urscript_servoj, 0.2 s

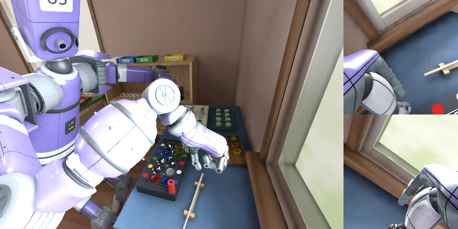R joints 100 34 -55 100 43 -91 50, 616 -124 181, 0 0 -100, 100 0 0, 22, tips 15 21 124, 16 73 126, 6 43 74, -10 40 66. L joints 109 40 -92 113 41 -67 82, 540 58 69, -1 -14 -99, -100 7 0, 4, tips 15 -33 125, 16 -60 126, 6 -43 74, -10 -40 66. Torso joints 337. Base. Camera 620 -419 492, -26 85 -46, 96 25 -8
servoj([1.7405, 0.5900, -0.9658, 1.7372, 0.7526, -1.5807, 0.8771]) # right
rq_move(196) # right
set_thumb([0.015, 0.021, 0.124]) # right
set_index([0.016, 0.073, 0.126]) # right
set_middle([0.006, 0.043, 0.074]) # right
set_ring([-0.010, 0.040, 0.066]) # right
servoj([1.9026, 0.7039, -1.6138, 1.9693, 0.7205, -1.1625, 1.4242]) # left
rq_move(245) # left
set_thumb([0.015, -0.033, 0.125]) # left
set_index([0.016, -0.060, 0.126]) # left
set_middle([0.006, -0.043, 0.074]) # left
set_ring([-0.010, -0.040, 0.066]) # left
set_torso([0.337])
set_base([0.000, 0.000, 0.0000])

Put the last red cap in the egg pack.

rq_move(195) # right
set_index([0.015, 0.073, 0.126]) # right
set_middle([0.006, 0.044, 0.073]) # right
servoj([1.9183, 0.7531, -1.6044, 1.8530, 0.7848, -1.0740, 1.2712]) # left
set_thumb([0.015, -0.034, 0.125]) # left
set_index([0.016, -0.061, 0.125]) # left
